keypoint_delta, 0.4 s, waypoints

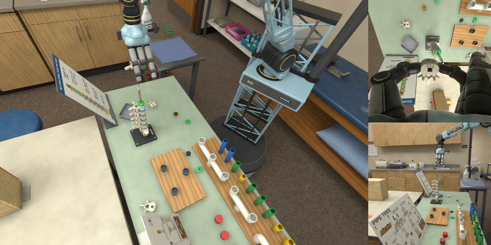R -156 491 698, 3 100 -6, 45 -7 -89, 37, tips 0 -31 158, 30 105 172, 0 30 160, -30 94 177. Base. Camera 934, 6 78 62, 100 -8 0

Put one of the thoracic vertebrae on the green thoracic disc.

R503496436506499487493501514t500504498i500502499m500495498r500500500 B500500500
